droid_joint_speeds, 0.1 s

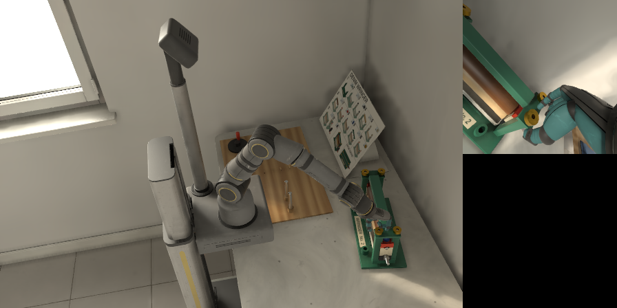R joints 29 23 -2 102 33 24 -49, 513 -213 946, -2 -1 -100, 99 -16 -2, 27, tips 12 12 104, 13 67 106, 6 36 62. Torso joints 540. Base. Camera 37 -1185 2283, 2 74 -67, 98 -13 -12

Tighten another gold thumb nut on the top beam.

[0.09, 0.03, 0.06, -0.06, -0.01, 0.15, -0.24, 0.66, 0.000, 0.000, 0.000, 0.000, 0.000, 0.000, 0.000, 0.000, 0.000, 0.000, 0.000, 0.000, 0.00]
